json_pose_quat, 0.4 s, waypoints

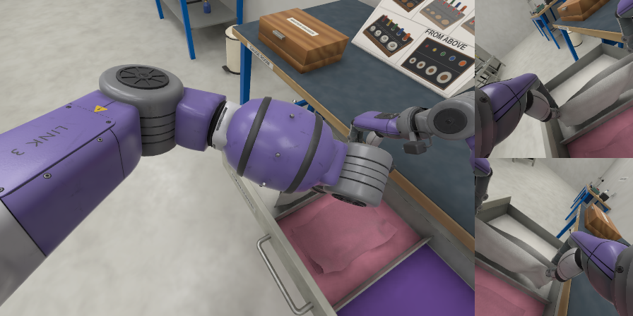R 536 -256 840, 0 0 -100, 82 58 0, 0, tips 17 37 125, 18 52 126, 2 47 125, -12 47 122. L 425 -90 840, 0 0 -100, -84 -54 0, 0, tips 15 -40 125, 16 -55 126, 4 -53 126, -13 -47 122. Base. Head 6 54. Camera 167 7 1277, 58 6 -81, 10 -99 0
{"right": {"position": [0.536, -0.256, 0.840], "rotation": [0.000, -0.459, -0.888, 0.001], "gripper": 0.000, "thumb": [0.017, 0.037, 0.125], "index": [0.018, 0.052, 0.126], "middle": [0.002, 0.047, 0.125], "ring": [-0.012, 0.047, 0.122]}, "left": {"position": [0.425, -0.090, 0.840], "rotation": [0.000, -0.876, 0.482, 0.000], "gripper": 0.000, "thumb": [0.015, -0.040, 0.125], "index": [0.016, -0.055, 0.126], "middle": [0.004, -0.053, 0.126], "ring": [-0.013, -0.047, 0.122]}, "base": [0.000, 0.000, 0.000], "head": [0.101, 0.949]}

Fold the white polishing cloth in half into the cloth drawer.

{"right": {"position": [0.549, -0.247, 0.819], "thumb": [0.018, 0.065, 0.113], "index": [0.020, 0.035, 0.118], "middle": [0.005, 0.039, 0.121], "ring": [-0.012, 0.048, 0.122]}, "left": {"position": [0.438, -0.081, 0.818], "rotation": [0.000, -0.876, 0.482, -0.001], "thumb": [0.018, -0.068, 0.112], "index": [0.020, -0.038, 0.119], "middle": [0.005, -0.044, 0.122]}}
